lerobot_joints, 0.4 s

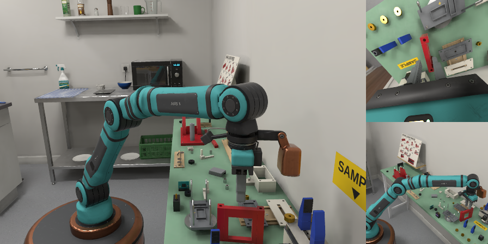R joints 38 35 48 0 97 -39, 781 -569 138, 0 0 -100, -2 100 0, 28. Camera 761 -1205 490, -17 95 -26, 98 17 -3
{"j1.pos": 38.3, "j2.pos": 34.5, "j3.pos": 48.2, "j4.pos": 0.0, "j5.pos": 96.9, "j6.pos": -39.2, "grip.pos": 25}

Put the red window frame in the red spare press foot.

{"j1.pos": 38.3, "j2.pos": 34.6, "j3.pos": 48.8, "j4.pos": -0.1, "j5.pos": 96.2, "j6.pos": -39.1, "grip.pos": 25}
